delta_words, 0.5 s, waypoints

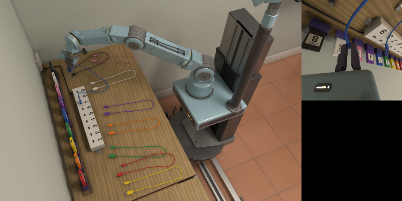R -437 1181 1088, -26 94 -22, 90 15 -41, 11. Base. Camera 1303, 0 80 60, 100 0 0

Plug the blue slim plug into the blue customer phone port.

R right 34 up 47 near 73 tipaway 12 ccw 31 tipleft 19 close 11 B500500500
